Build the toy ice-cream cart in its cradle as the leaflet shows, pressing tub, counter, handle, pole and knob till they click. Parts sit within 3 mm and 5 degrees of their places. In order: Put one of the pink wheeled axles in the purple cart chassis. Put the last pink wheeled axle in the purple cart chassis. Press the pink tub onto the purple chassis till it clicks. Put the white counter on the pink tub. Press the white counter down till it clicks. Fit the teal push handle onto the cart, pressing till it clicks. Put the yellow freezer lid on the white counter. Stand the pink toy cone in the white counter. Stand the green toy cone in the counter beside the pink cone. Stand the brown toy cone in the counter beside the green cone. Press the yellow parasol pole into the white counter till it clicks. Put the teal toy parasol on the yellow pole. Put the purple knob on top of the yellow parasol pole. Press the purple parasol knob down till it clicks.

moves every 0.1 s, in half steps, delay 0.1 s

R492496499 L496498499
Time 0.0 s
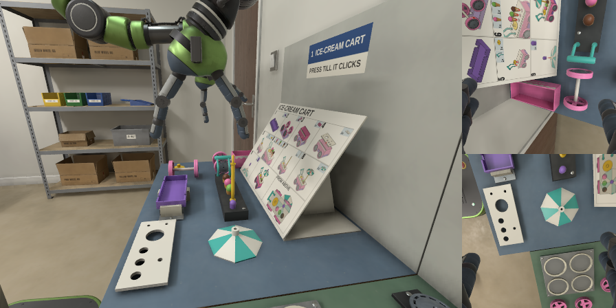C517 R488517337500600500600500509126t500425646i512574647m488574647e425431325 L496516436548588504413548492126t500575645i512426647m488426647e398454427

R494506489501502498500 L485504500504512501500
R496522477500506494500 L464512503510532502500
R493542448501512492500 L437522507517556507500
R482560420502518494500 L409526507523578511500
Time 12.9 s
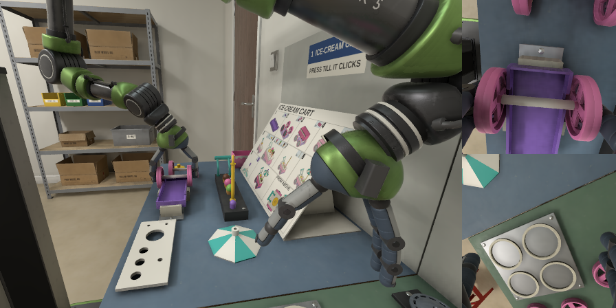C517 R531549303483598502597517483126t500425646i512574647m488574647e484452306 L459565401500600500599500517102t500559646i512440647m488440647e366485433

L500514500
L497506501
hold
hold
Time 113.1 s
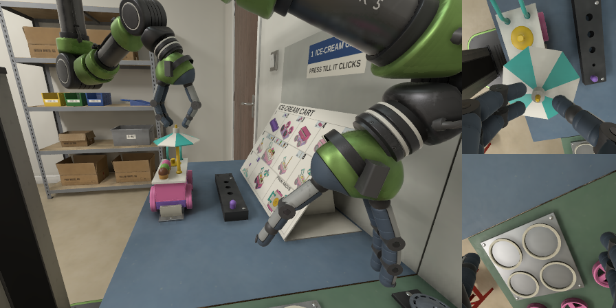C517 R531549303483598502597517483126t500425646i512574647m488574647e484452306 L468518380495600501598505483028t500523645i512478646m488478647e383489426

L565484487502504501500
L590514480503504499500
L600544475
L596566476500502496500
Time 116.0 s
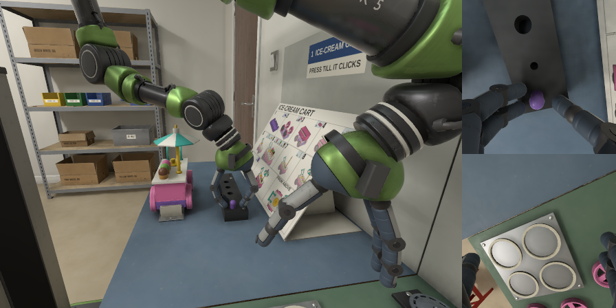C517 R531549303483598502597518483126t500425646i512574647m488574647e484452306 L504568367500600500598500483028t500523645i512478646m488478647e413485409

Lt500496500m500505500
Lt500496500i500505500m500505500
Lt500496500i500505500m500505500
Lt500496500i500505500m500505500
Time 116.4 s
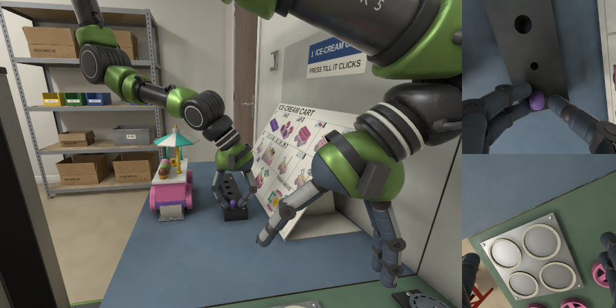C517 R531549303483598502597518483126t500425646i512574647m488574647e484452306 L504568367500600500598500482016t500518645i512484646m488485647e413485409

Lt500496500i500505500m500505500
Lt500496500i500505500m500505500
Lt500501500i500505500m500503500
Lt500498499i500501499m500502499
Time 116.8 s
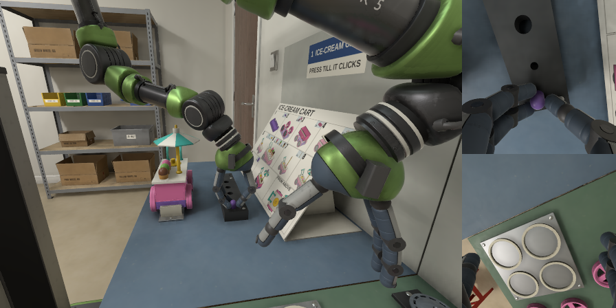C517 R531549303483598502597518483126t500425646i512574647m488574647e484452306 L504568367500600500598500482009t500515646i512489647m488489647e413485409

Lt500495498i500503498m500504498
Lt500493498i500503498m500505498
L499488502i500504498
L497468503t500494498
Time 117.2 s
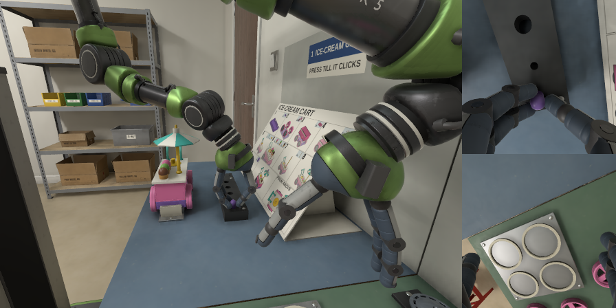C517 R531549303483598502597518483126t500425646i512574647m488574647e484452306 L504568367500600500598500482007t500514645i512490646m488490647e413485409

L491444505i500504499m500505498
L486422509500498500500
L480408513
L476396516
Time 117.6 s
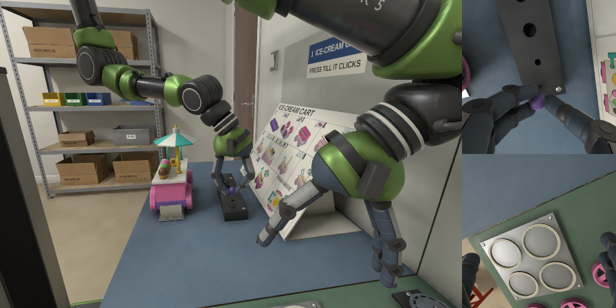C517 R531549303483598502597518483126t500425646i512574647m488574647e484452306 L502557368500600500599500483007t500513645i512490646m488490647e410486411

L471392519
L466388521500498500500
L457390522
L445396524501496503500
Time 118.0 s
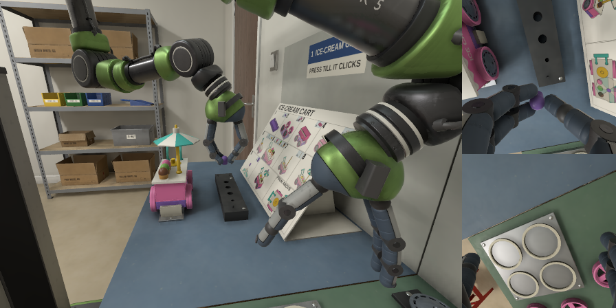C517 R531549303483598502597518483126t500425646i512574647m488574647e484452306 L497537371501600500599499484007t500513645i512490646m488490647e404488414

L433402523501496503500
L419412526502496501500
L408424526500494500500
L400438525500494500500
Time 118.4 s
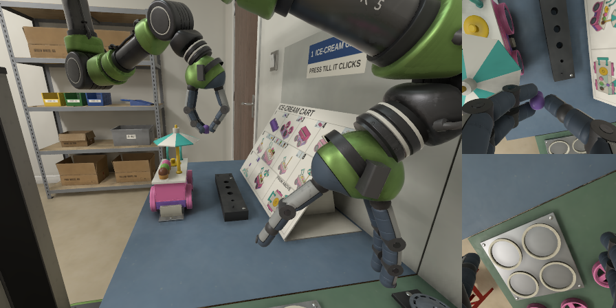C517 R531549303483598502597518483126t500425646i512574647m488574647e484452306 L485520376501600500599499486007t500513645i512490646m488490647e396489418

L408456521500494500500
L427478516501496503500
L452498511501496503500
L474510505
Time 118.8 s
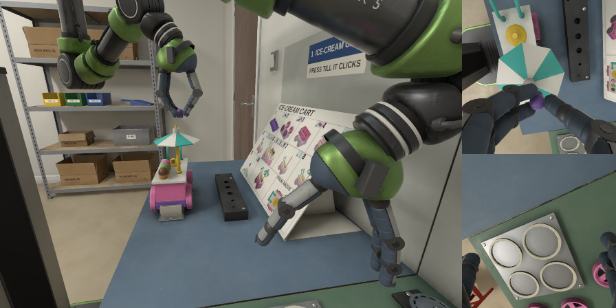C517 R530549303483598502597517483126t500425646i512574647m488574647e484452306 L470513379501600500599499490007t500513645i512490646m488490647e385489425

L488510502
hold
L497502501
hold
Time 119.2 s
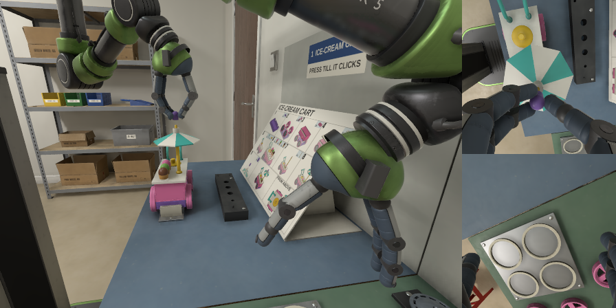C517 R531549303483598502597518483126t500425646i512574647m488574647e484452306 L468514379500600500600500490007t500513645i512490646m488490647e383489427

hold
hold
L497510501498500499500
L497520503
L497526503
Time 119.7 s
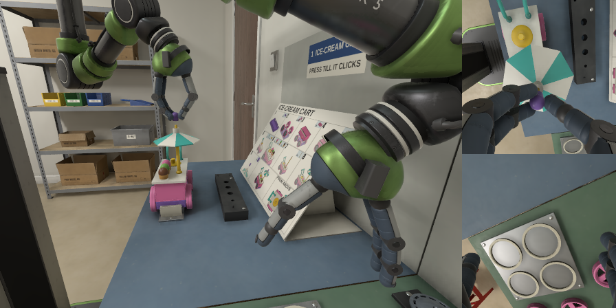C517 R531549303483598502597518483126t500425646i512574647m488574647e484452306 L468515380500600500600500490007t500513645i512490646m488490647e383489427

L497522501
L497514501
hold
hold
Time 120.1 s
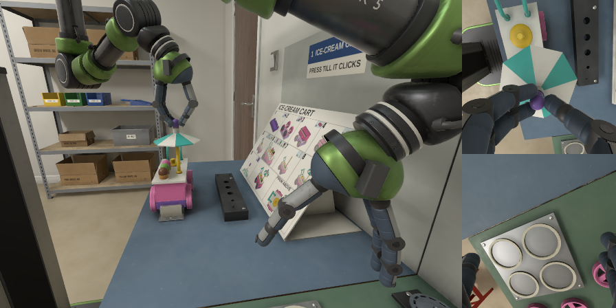C517 R531549303483598502597517483126t500425646i512574647m488574647e484452306 L468519380500600499600500490007t500513645i512490646m488490647e381488428

hold
Lt500499500i500498501m500501500
Lt500518504i500480505m500486504
Lt500552503i500444502m500450503
Lt500579486i500426490m500425491
